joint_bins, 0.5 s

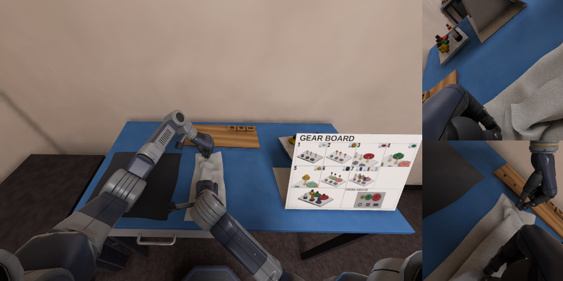R joints -36 8 -16 108 -25 -87 42, 380 33 875, 2 1 -100, 100 8 2, 0, tips 16 38 125, 17 53 126, 6 44 64, -9 41 57, -21 41 52. L joints 5 58 -37 39 68 -80 -77, 593 26 875, 0 -3 -100, 2 100 -3, 0, tips 14 -45 125, 16 -54 126, 6 -44 64, -10 -41 57, -21 -41 52. Torso joints 614. Base. Head 0 46. Camera 114 1 1477, 70 0 -72, 0 -100 0

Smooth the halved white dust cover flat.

127 132 127 130 128 122 127 0 128 128 128 128 128 128 128 129 128 127 129 127 128 128 128 130 128 128 133 128 125 131 0 127 139 131 127 121 131 128 128 133 128 128 132 128 129 132 128 128 128 128 128 128
